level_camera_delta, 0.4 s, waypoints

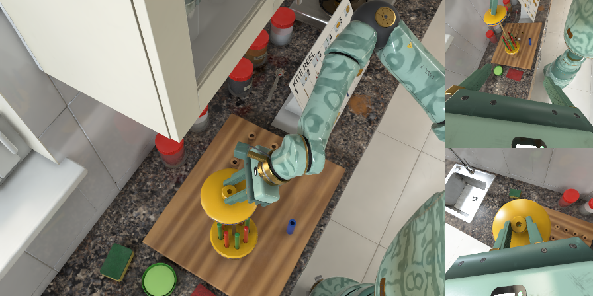R -12 893 367, -65 76 -3, -6 -1 100, 31. L 34 815 -39, 4 67 74, 83 39 -39, 110. Camera 1325, -3 88 47, 100 3 0

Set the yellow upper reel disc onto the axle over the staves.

R505507492499500499490 L500500501
